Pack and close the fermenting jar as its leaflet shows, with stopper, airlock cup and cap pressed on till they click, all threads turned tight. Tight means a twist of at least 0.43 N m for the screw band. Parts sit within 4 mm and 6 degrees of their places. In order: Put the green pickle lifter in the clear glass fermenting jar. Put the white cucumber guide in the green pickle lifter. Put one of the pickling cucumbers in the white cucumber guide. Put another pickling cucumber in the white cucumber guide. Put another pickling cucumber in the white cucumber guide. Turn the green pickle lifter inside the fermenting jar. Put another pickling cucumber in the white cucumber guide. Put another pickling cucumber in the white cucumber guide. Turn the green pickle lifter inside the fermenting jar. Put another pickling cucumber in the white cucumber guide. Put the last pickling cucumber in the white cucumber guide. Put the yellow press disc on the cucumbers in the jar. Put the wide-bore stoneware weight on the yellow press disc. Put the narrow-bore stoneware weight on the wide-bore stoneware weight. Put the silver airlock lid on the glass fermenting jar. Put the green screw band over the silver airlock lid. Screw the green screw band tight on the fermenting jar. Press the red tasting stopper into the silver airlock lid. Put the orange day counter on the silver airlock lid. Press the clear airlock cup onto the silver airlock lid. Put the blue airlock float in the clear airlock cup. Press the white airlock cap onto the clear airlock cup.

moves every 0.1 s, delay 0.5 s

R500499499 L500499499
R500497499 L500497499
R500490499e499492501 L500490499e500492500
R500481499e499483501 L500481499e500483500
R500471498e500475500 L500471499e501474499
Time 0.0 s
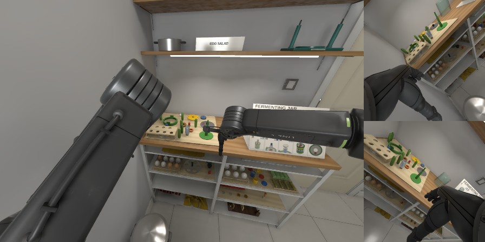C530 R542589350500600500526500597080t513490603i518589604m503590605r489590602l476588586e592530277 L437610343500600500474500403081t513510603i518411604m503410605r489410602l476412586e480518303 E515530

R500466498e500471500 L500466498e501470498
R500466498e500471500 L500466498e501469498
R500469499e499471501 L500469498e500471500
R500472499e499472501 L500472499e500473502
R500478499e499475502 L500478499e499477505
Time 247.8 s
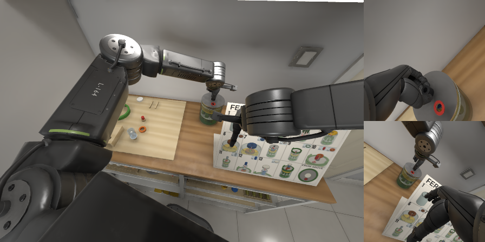C550 R543580307500600500540500591080t513490603i518589604m503590605r489590602l476588586e594503253 L541599374502600503470503405013t512474604i520448605m504449605r492464547l482465543e462536330 E524549

Lt500501500i500501500m500501500
Li500499500m500499500
Lt500501500i500498500m500498500
Lt500501500i500498500m500497500
Lt500502500i500497500m500497500
Lt500506500i500494500m500494500r500500501l500500501
Lt501505500r500502505l501502503
Lm501496500l500502505
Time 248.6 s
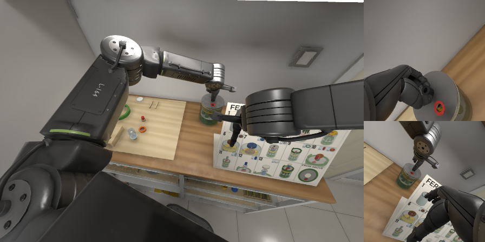C550 R543580307500600500540500591080t513490603i518589604m503590605r489590602l476588586e594503253 L541600374502600503470503405017t512476604i520446606m504447605r492464547l482465543e462536330 E524549

Lr500501503l500501503
L500495499r500500502
L500487499r500500502l501500501
L500484499r500501502
L499486499r500500502l500500501
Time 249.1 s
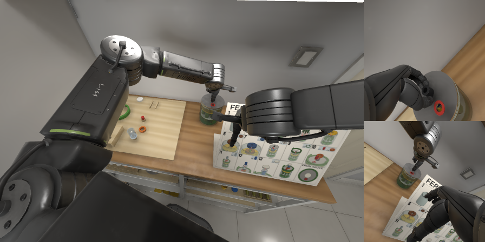C550 R543580307500600500540500591080t513490603i518589604m503590605r489590602l476588586e594503253 L541600374502600503470503405028t512481604i520440606m504441605r492466550l482466545e462536330 E524549

Lr500500502l500500502
hold
hold
hold
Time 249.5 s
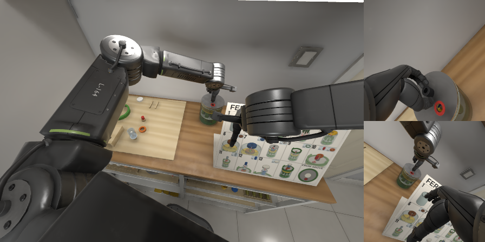C550 R543580307500600500540500591080t513490603i518589604m503590605r489590602l476588586e594503253 L541599374502600503470503405029t513482604i520440606m505440605r492466553l482467548e462535330 E524549

L489494498t500496501i500506500m500504501
L476488498500499500500
L459480498i500506499m500505500
L446474498i500502499m500502499e450485495
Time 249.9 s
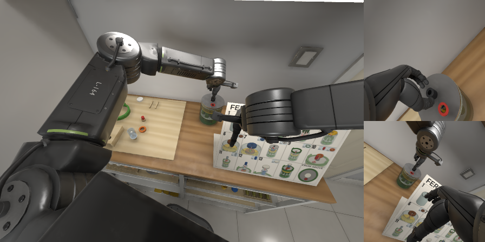C550 R543580307500600500540500591080t513490603i518589604m503590605r489590602l476588586e594503253 L541596374502600503470503405029t513482604i520440606m505440605r492466555l482467550e461535330 E524549

L437472498500499500500t500493498i500504499m500504498r500500499e442484491
L433471497499498501500t500497500i500500501m500501500r499500500
L431473497t500494499i500501500m500503500
L430476496499498501500t501488497i499505499m500505499r500500498l500500498
L428481497t500501500i500499500m500500501r501500500l501500500
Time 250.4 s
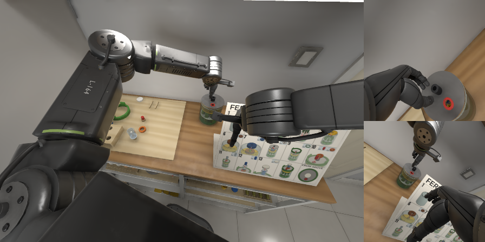C550 R543580307500600500540500591080t513490603i518589604m503590605r489590602l476588586e594503253 L533593374502600503471504404021t513478605i520446605m505445606r492466555l482467550e451532330 E524549

L427485497499498501500m500498501r500500501l500500501e438507474
L426490497i501497501l500500501e441512472
L426495496499498501500i500499500e443516469
L426499496
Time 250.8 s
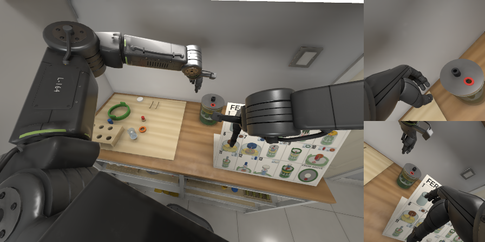C550 R543581307500600500540500591080t513490603i518589604m503590605r489590602l476588586e594503253 L514584374502600503472504404014t513473604i520447605m505447605r491466555l482467550e432529325 E524549

L426504496499498501500
L427507497
L427511497499498501500
L428514497499498501500
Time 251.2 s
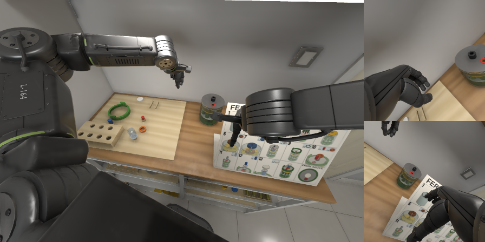C550 R543580307500600500540500591080t513490603i518589604m503590605r489590602l476588586e594503253 L494580373501600503474503404015t513474604i520446605m505447606r492467556l482467550e417530319 E524549

L429517497499498501500
L430521496499498501500
L431524496
L432528497499498501500
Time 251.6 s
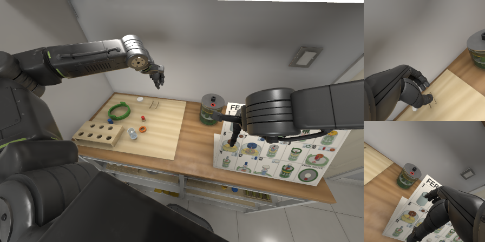C550 R543580307500600500540500591080t513490603i518589604m503590605r489590602l476588586e594503253 L472581373501600503475503403016t513475604i520447605m505446606r491466556l482467550e401538308 E524549

L433530497e484529464
L435534497499498501500e488528468
L436536497
L438539497
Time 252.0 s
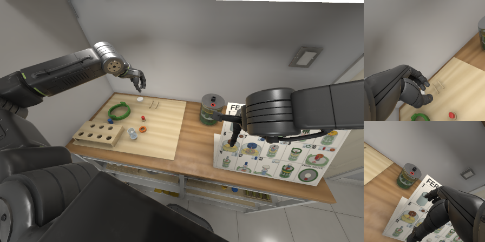C550 R543580307500600500540500591080t513490603i518589604m503590605r489590602l476588586e594503253 L450586372501600502477502403016t513475604i520446605m505446606r491466556l482467550e390550296 E524549

L439540497500498501500
L443542497
L448543497500498501500
L463541497
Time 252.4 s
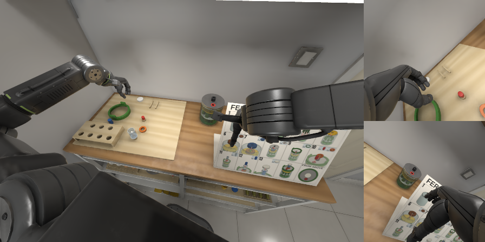C550 R543580308500600500540500591080t513490603i518589604m503590605r489590602l476588586e595503253 L426596372501600501479501402016t513475604i520446605m505446606r491466556l482467550e383561283 E524549

L477535498
L490524498
hold
hold
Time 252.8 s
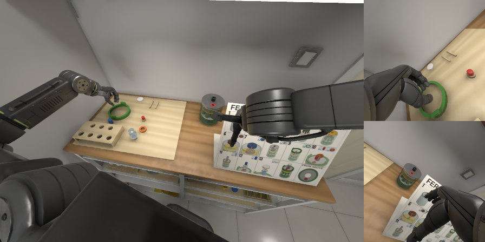C550 R543580308500600500540500591080t513490603i518589604m503590605r489590602l476588586e595503253 L410607371500600500480500402016t513475604i520446605m505446606r491466556l482467550e382565277 E524549

hold
hold
hold
hold
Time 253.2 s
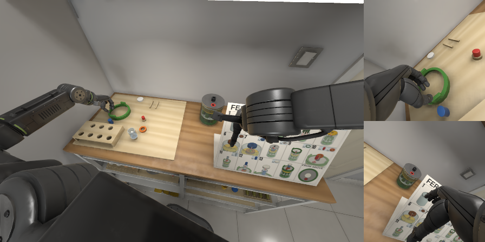C550 R543580308500600500540500591080t513490603i518589604m503590605r489590602l476588586e595503253 L400619371500600500481500402016t513475604i520446605m505446606r491466556l482467550e382565276 E524549

L501499499
L502499499
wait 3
L501506499500499500500e500494504
L502514499500498500500e500489506
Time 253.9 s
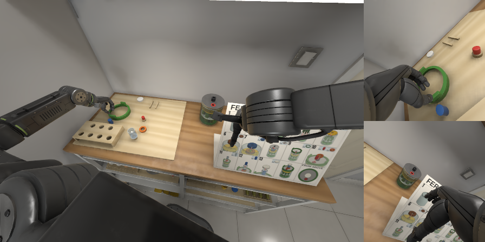C550 R543580308500600500540500591080t513490603i518589604m503590605r489590602l476588586e595503253 L400620371500600500481500402016t513475604i520446605m505446606r491466556l482467550e382565276 E524549

L502521499e501488509
L502523499e502488512
L501522499500499500500e502488510
L500519498
L501513498
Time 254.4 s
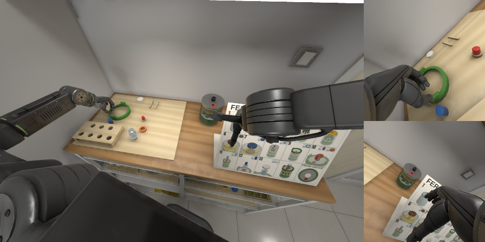C550 R543580308500600500540500591080t513490603i518589604m503590605r489590602l476588586e595503253 L401621371500600500481500402016t513475604i520446605m505446606r491466556l482467550e382565276 E524549

hold
hold
hold
hold
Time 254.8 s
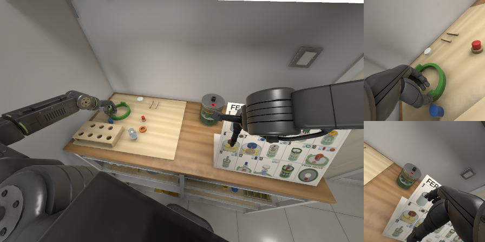C550 R543580308500600500540500591080t513490603i518589604m503590605r489590602l476588586e595503253 L401628371500600500483500402016t513475604i520446605m505446606r491466556l482467550e382560279 E524549

Lt500497500i500502500m500504499
Lt500495500i500504500m500506499
L500498500i500504500m500506500
Lt500496500i500504500m500505500
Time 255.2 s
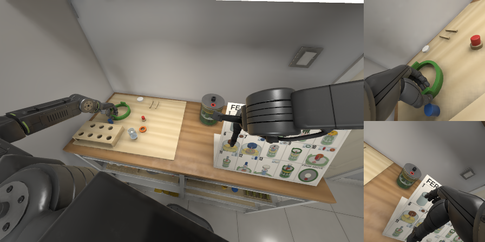C550 R543580308500600500540500591080t513490603i518589604m503590605r489590602l476588586e595503253 L401631371500600500483500401016t513475604i520446605m505446606r491466556l482467550e382560280 E524549

Lt500499500i500505500m500505500
L501499499t500501500m500500499
Li500505500
Lt500492498i500502499m499504498
Lt502478492i498508497m499511496r500500498l500500498
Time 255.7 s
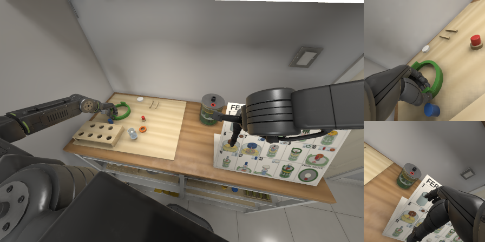C550 R543580308500600500540500591080t513490603i518589604m503590605r489590602l476588586e595503253 L401631371500600500483500401008t513472605i520450605m505451605r491466556l482467550e382560280 E524549

Lt504466483i497514493m499516492l501500498
Lt505464480i496517491m499517490r500500497
Ll501499498
Lm499517490r500500498
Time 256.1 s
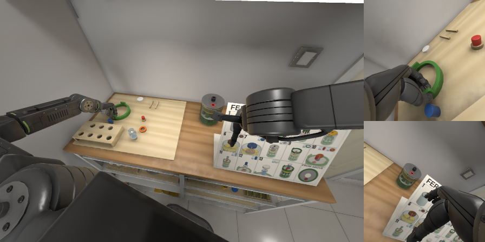C550 R543580308500600500540500591080t513490603i518589604m503590605r489590602l476588586e595503253 L401631371500600500483500401008t513473605i520454606m505452605r491466556l482467550e382560280 E524549

Lr500500498l500500498
Li496516492r500500498l500500498
hold
Lr500500498l500500498
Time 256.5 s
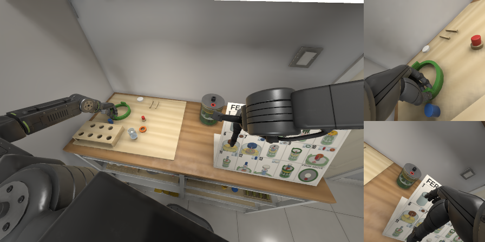C550 R543580308500600500540500591080t513490603i518589604m503590605r489590602l476588586e595503253 L401631371500600500483500401003t512470604i521455605m505454605r491467553l482467548e382560280 E524549

hold
Lr500499498l500499498
hold
hold
